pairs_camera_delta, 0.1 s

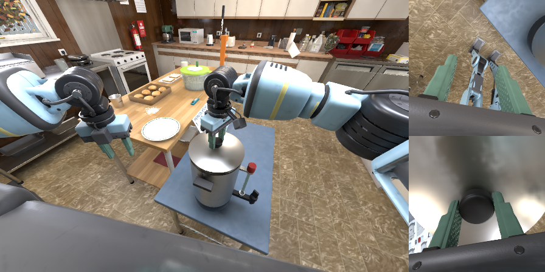R 43 21 482, 0 74 67, -68 49 -54, 39. L -263 52 429, 0 76 65, 98 -13 15, 49. Base. Head 11 42. Camera 727, 0 -75 -66

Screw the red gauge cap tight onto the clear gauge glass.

R: position x=-2 y=+1 z=-1 rotation rx=-0.1 ry=-0.1 rz=+0.0 grip=-7 | L: position x=+0 y=+0 z=+0 | base forward=+0 left=+0 turn_left=+0.0
